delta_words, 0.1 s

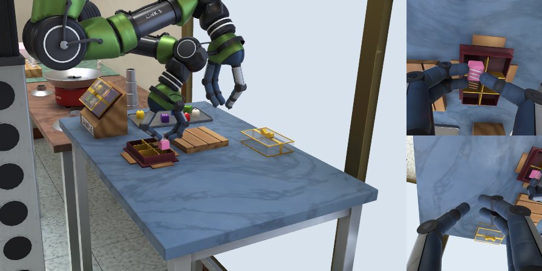R 54 289 1047, 0 100 0, -75 0 66, 12, tips 0 -15 145, 12 14 147, -12 14 147. L -92 436 1171, -1 100 0, -88 -1 -48, 14, tips 0 16 129, 12 -15 131, -12 -15 131. Base. Camera 490, 1 34 94, 100 -2 0

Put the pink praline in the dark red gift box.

R right 0 tipaway 0 close 1t500500500i500500500m500500500 L right 0 tipaway 0 close 14t500498499i500501499m500502500 B500500500
